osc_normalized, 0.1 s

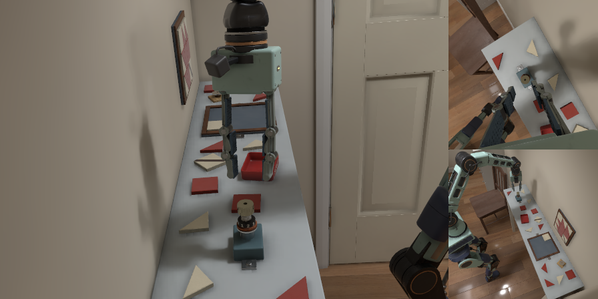R 635 79 153, 9 15 -98, 84 -55 -1, 44. Base. Camera 839 726 518, -22 -87 -44, -95 29 -8

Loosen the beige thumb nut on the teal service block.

[0.046, 0.032, -0.046, -0.065, 0.045, -0.008, 0.36, 0.000, 0.000, 0.000]
